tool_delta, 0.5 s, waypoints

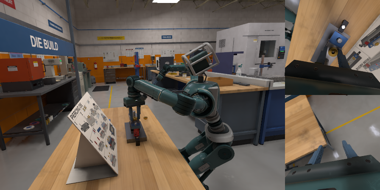R 97 260 1522, -63 77 6, 9 -1 100, 62. L -55 327 836, 0 100 0, -89 0 -46, 33. Base. Camera 445, -1 23 97, 100 4 0

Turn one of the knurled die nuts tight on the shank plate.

R500500500 L500500500500500598467
